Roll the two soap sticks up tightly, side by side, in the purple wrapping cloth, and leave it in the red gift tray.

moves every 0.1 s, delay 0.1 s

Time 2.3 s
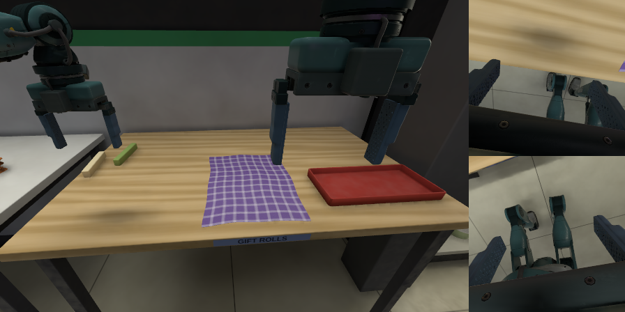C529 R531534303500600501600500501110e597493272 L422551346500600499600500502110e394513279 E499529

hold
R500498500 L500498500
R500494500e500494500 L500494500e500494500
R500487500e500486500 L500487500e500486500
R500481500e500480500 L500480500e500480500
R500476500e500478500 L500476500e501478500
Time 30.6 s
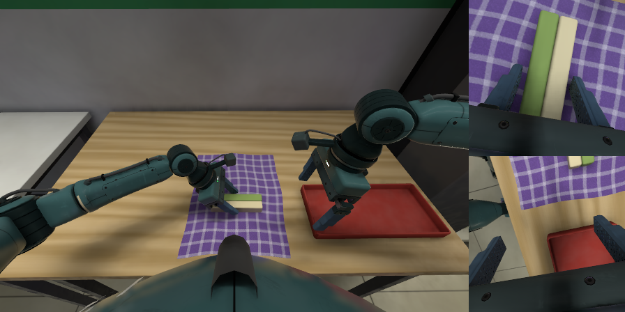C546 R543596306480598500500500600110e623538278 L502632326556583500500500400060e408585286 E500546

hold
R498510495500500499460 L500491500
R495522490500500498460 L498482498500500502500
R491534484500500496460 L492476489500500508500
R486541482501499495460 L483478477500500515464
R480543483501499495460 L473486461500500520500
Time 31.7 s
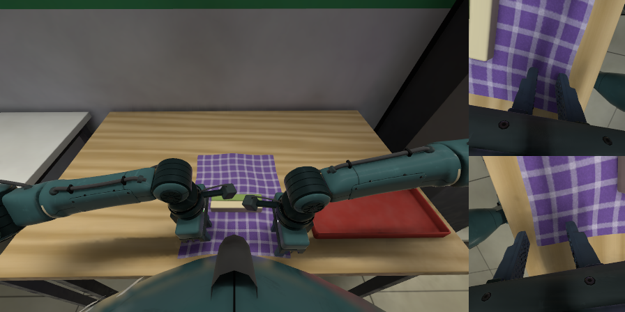C546 R527627296494600500499500600042e604552296 L483627299514599501501501400024e402577287 E500546

R492507500500500499500 L495507492
hold
L499501500500500501500
L500501500
hold
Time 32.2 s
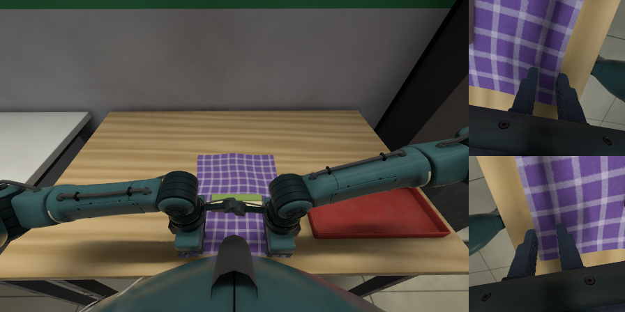C546 R523629296495600500499500600024e598555300 L481629296505600500501500400024e404578288 E500546

R500501500 L500501500
R500506499 L500507498
R501512498 L501513497
R501513498 L501514497
L500511498
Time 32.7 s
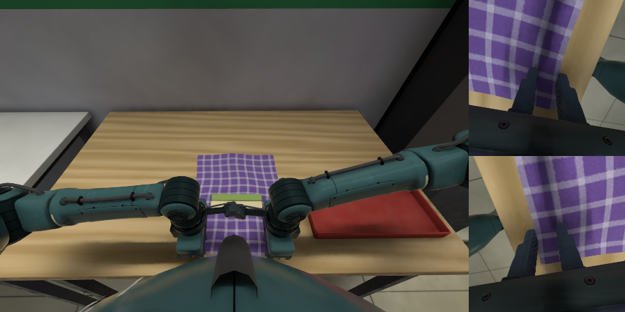C546 R524633295495600500499500600024e598557299 L481633295505600500501500400024e404579288 E500546

L500507499
R500501500 L500503500
R500502500 L501502500
R500502500 L500502500
R500502500 L500503500
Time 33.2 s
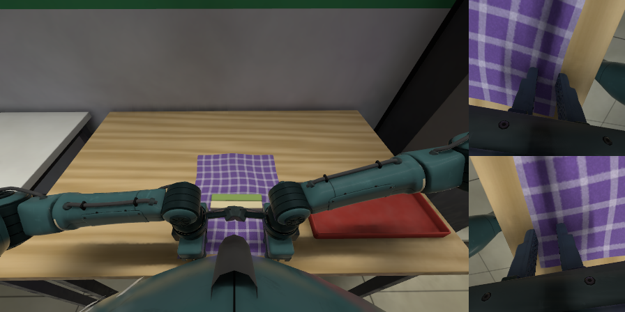C546 R524634295495600500499500600024e597558299 L481636295505600500501500400024e404581287 E500546

R500502500
R500502502 L500502502
R500502504500500500475 L500503504500500500490
R500502506 L500503507500500500490
R500501507 L500502508500500500490
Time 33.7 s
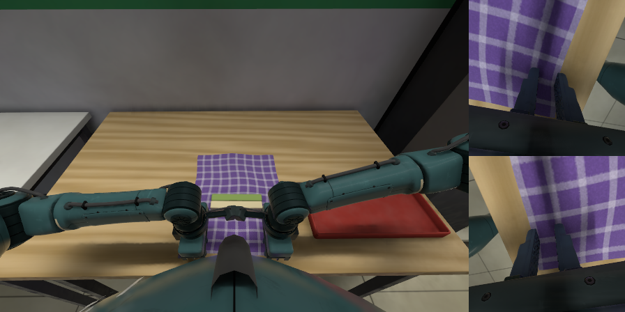C546 R524635296495600500499500600016e597558299 L481636296505600500501500400016e404581287 E500546

R500501506 L500502506500500500493
L500502503500500500495
hold
L499502500500500500495
hold
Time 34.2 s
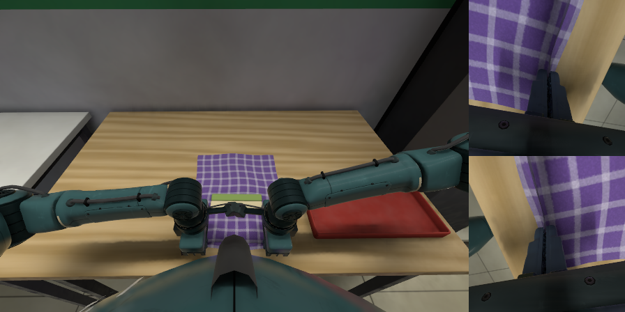C546 R523635298495600500499500600002e597558300 L481636298505600500501500400002e405581287 E500546

hold
R500494501499500500500 L500494502499500500500
R500485503498500500500 L500485504497500500500
R500475508496500500500 L500475508496500500500
R500469512495500500500 L500469511495500500500
